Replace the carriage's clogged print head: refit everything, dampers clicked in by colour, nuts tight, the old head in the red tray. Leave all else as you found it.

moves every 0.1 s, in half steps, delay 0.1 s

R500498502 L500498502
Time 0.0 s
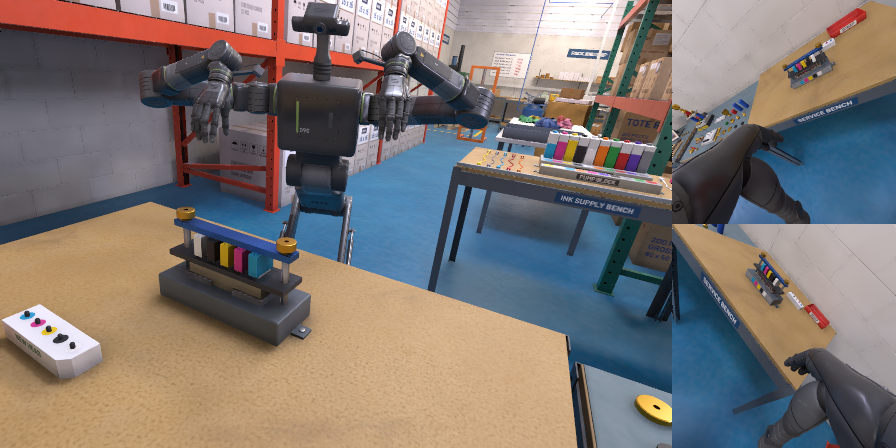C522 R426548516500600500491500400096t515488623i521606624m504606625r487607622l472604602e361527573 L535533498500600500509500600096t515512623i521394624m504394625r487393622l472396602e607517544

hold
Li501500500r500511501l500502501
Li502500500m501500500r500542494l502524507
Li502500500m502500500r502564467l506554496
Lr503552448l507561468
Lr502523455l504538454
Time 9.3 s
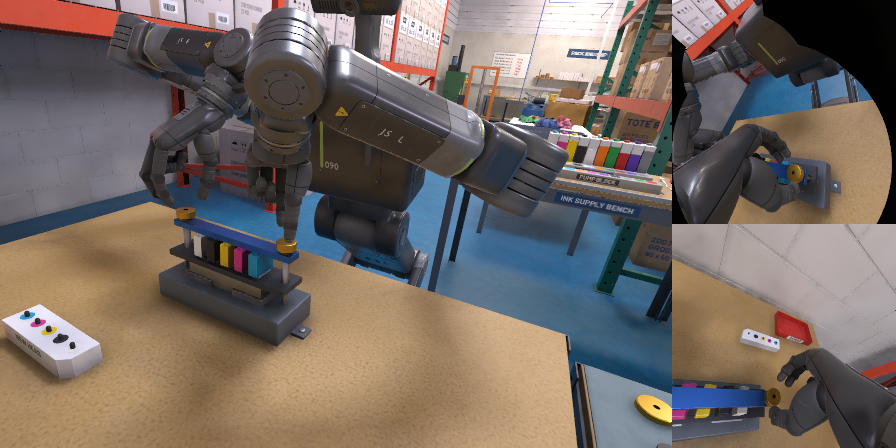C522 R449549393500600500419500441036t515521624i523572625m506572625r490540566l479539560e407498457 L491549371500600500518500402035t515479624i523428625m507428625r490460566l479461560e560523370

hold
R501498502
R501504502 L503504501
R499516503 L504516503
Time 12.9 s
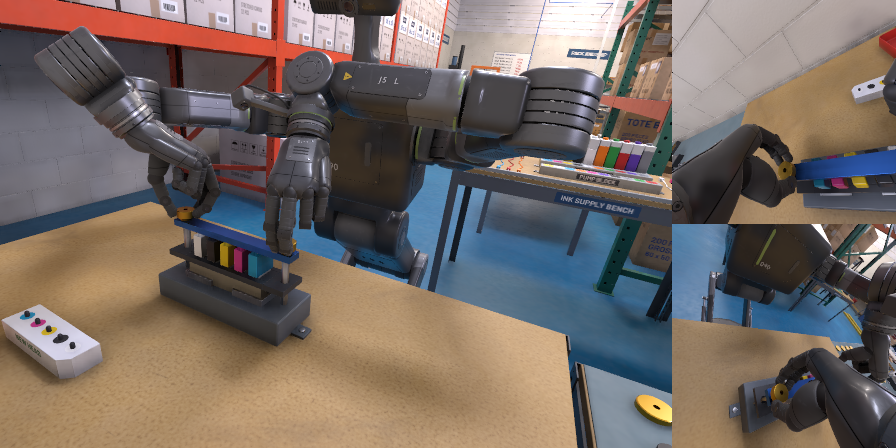C522 R448554392501600499593500537022t515528624i524566625m507565625r490543556l478542551e405524450 L490555371499600500507500600022t516472624i524436625m507434625r490457556l478458551e567506373

R501502502501582502500t500499500i500502500m500502500e457500564 L506500499501582497500t500501500i500498500m500498500
R501500502500612500500t500499500i500502500m500502500 L504498500499612498500t499501500i500498500m500497500
R501496502500622500500t500499500i500502500m500502500 L504496500499622498500i500498500m500498500
R502496504499620498500m500501500e459480588 L504498500498620501500m500500499e586542508
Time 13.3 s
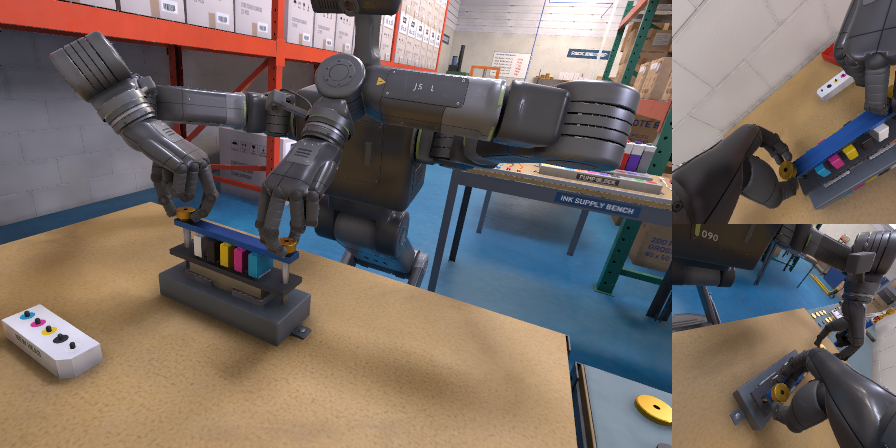C522 R448555393499600500597501476026t514527624i524568625m507568625r490543556l478542551e396523464 L490555372501600501564499577026t516473624i524434625m507431625r490457556l478458551e583512373

R503496501497612499500 L504498498498612501500t499500499m500501500
R501496502497604499500t500499500r500499502l500499501e483454561 L502496499499606503500
R501496502499600498500r500497503l500498504 L499496498501602502500t500501500i500499500r500501502l500501501
R501496502499598498500r500497503l500499503 L499498498501598502500e481552490
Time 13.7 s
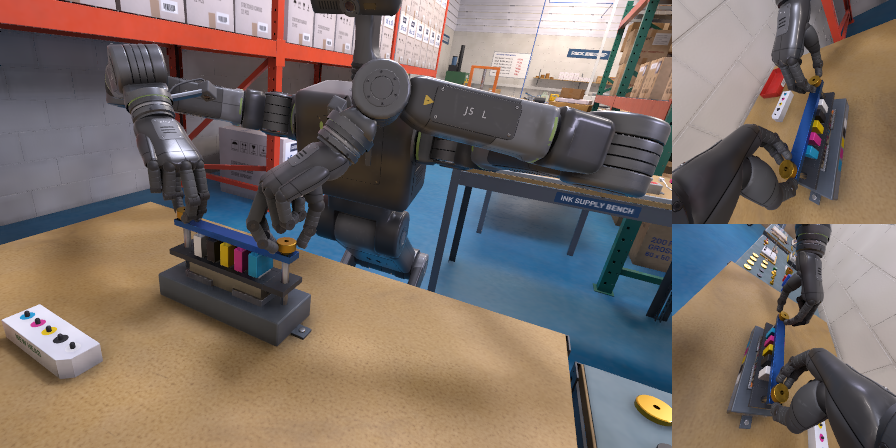C522 R448555393499600500557501418027t514526624i524568625m507568625r490542558l478541552e392516476 L491555371501600500599499515026t515474624i524433625m507432625r490458556l478458551e591518373

R503498501499600498500t501499500r500498503l501500503 L500498500500600500500r500502502l500500502e460562485
R503498501500600500500m500501500r500500505l501500503e514478475 L503500501500602500500t500501500m500499500r500502503l500500503
R503498501500606500500r500500505e520490448 L503500501500606500500
R502496499500614500500r500501503 L501498502500612500500i500499500l501502503
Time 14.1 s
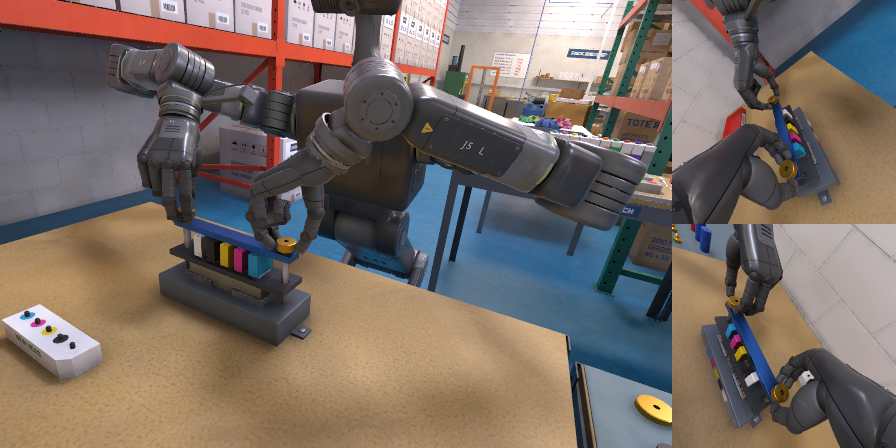C522 R449555393500600501492501400028t515525624i524568625m507569625r490540563l478540556e394510473 L491555371500600500586500449028t516475624i524432625m507432625r490460560l478459554e582527371

R500498500500620500500t500504500i500495500m500496500r500500503l501499503 L501500502500618500500t499496500i500504500m500504500r500500506l501502505
R500496500498622501500 L501496502498622501500l501502505
R502496504499598503500i500495500m500495500r500500502 L501496502500598500500m500504500
R504496503501548502500t501502500i499499500m500499500 L501498502499548498500t500501500i499500500m499500500
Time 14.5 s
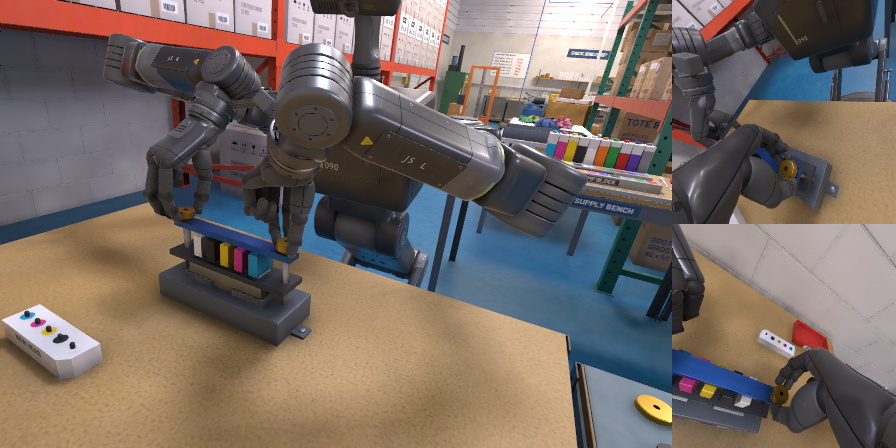C522 R448555393500600499423499437023t514526624i524564626m507565625r490540566l479539559e404505457 L490555371500600501522501403023t515473624i524434625m507434625r490460566l479461560e562529370

R501498502503488501500t502511497i499495498m499496498r500501498l500500499e496498509 L501498502499486498500t501493498i499503499m500503499r500499500l500500499e512494501
R501498502502432499500t503519494i498492497m499493496r500500497l500500497 L501498502497430499500t501484496i499507498m500506498r500500497l501500497
R501498502500396500500t502517496i499493498m500494498 L503498501498396501500t502478493i499511497m500510496
R501498502500382500500t501516496i499492498m500494498r500500497l501500497e445542587 L501498502498382501500m499510496r500500497l501499497e608500503
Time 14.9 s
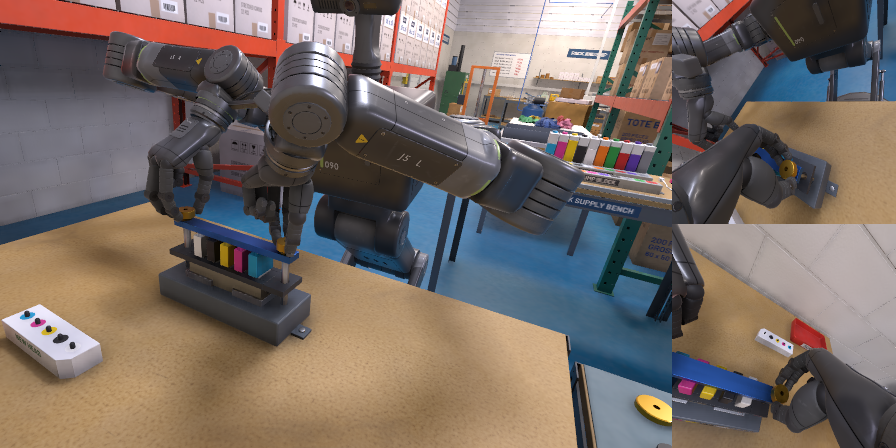C522 R449555393500600500451500413021t515528624i523564625m506564624r490540563l479539557e399508464 L490555371501600500556499417020t514470624i524435625m507435625r490460563l479461557e571529370

R501496502500384500500t501519494i499490497m500493497r500500497 L501498502499384503500i498512497m499511496r500500497l501500497
R501498502499390498500t501520494m500492497l501501498 L501496502499388503500i498511497
R501498502499396498500t501522493i498487496m500490496r500500497l500501498 L501498502499394503500r500500497l500500498
R500498500497398499500t502521493l500500498 L501498502501398502500t503480493r500499497l500500498e545464512
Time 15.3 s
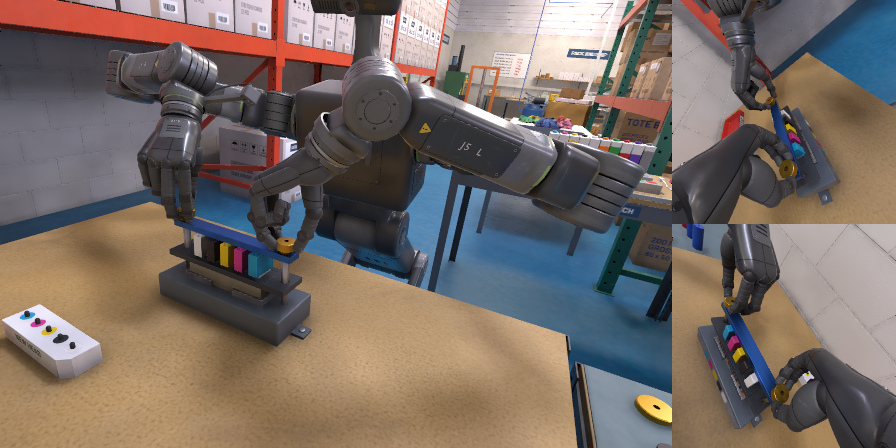C522 R449555393500600501523501403020t514529624i524564625m506564625r490540560l479540554e392516476 L490555371501600499598499479020t515470624i524436625m506436625r490460560l479461554e587526372

R500498500498398501500r500501497l500500498 L500498500501398502500
R500498500498396501500 L500498500501398502500t503479493r500499498l500499498
R501498502500394500500 L500498500500394500500e478478496
R501498502500392500500r500501498l500501499 L500498500500392500500
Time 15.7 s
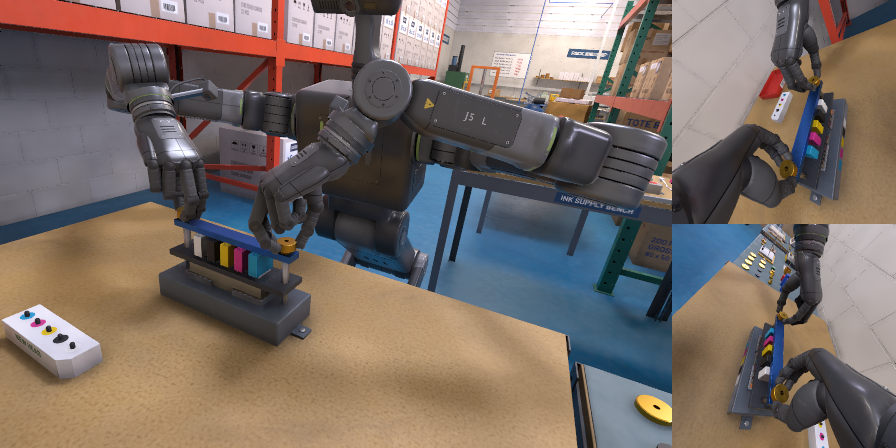C522 R449555393500600500580500440020t514529624i524564625m506564624r490541558l479540552e393522472 L491555371501600500589499545020t515470624i524436625m506436625r490459558l479460552e590519373

R501498502500384500500 L500496500498384501500r500499499l500499499
R501498502500380500500t501519494i498489497m500491497l500501499 L500496500498380501500
R501498502500376500500t501516495i498490497m500492497r499501499l500501499e559502402 L500498500498376501500e394450501
R501498502500390500500t501519494i498489497m499491497 L500496500498390501500m500509497r499499499l500499499e404434511
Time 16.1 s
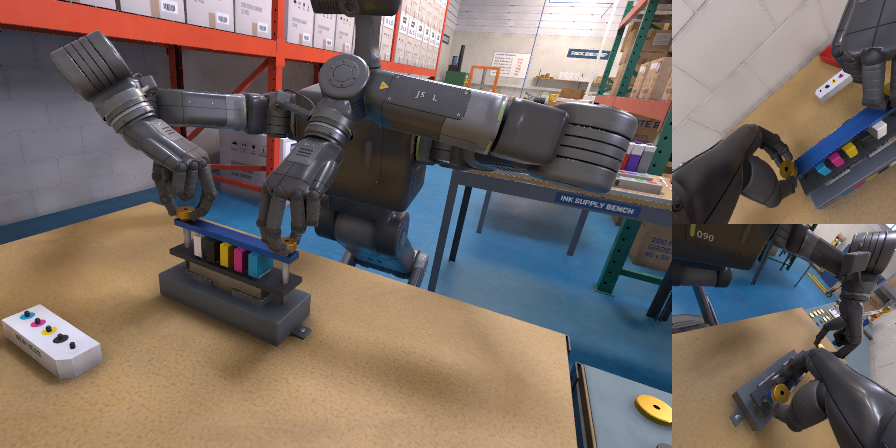C522 R449555392500600500597500525020t514529624i524564625m507564625r490542556l478542551e401526455 L490555371500600500521500598019t515471624i524436625m506437625r490458557l478459551e574513371

R501498502500432500500t502521493i498488496m499490496r499502499 L500496500498432501500e441444513
Rr500501500 L502496499500472500500
hold
Rt501515496i499492498m500493498
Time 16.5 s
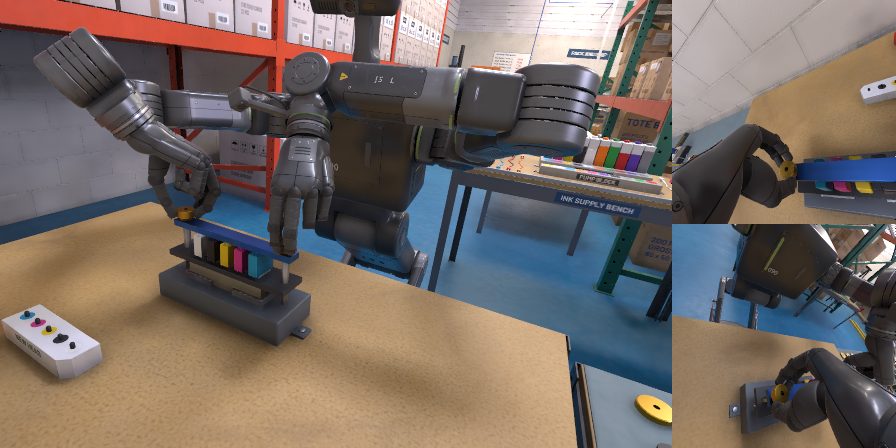C522 R448555393501600500590499543020t514529624i524563625m506564625r490543556l478542551e406525449 L490555371499600499501501600020t515471624i524436625m506437625r490458556l478458551e566506373

L501498502500500500500
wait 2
R501498502
hold
R501498502498504501500t501508498i499496499m500496499 L500498500500504500500t501489497i499505498m500505498
